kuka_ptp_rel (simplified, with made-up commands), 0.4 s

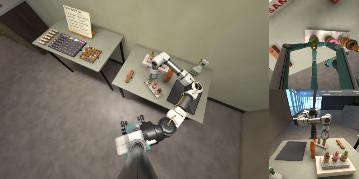R joints 80 64 -67 94 -97 99 39, 540 -343 142, 0 0 -100, -98 18 0, 16, tips 0 -15 198, 12 7 199, -11 7 199. Torso joints 263. Base. Camera 131 -26 1038, 35 -10 -93, -29 -96 0

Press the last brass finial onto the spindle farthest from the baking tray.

PTP_REL {A1 -0.44, A2 -0.22, A3 -0.13, A4 -0.46, A5 -0.26, A6 -0.50, A7 -0.26}
GRIP(0.1)
SET_thumb({thumb_x 0.0, thumb_y 3.4, thumb_z -1.7})
SET_index({index_x -3.4, index_y -2.2, index_z -2.0})
SET_middle({middle_x 4.0, middle_y -2.8, middle_z -2.7})
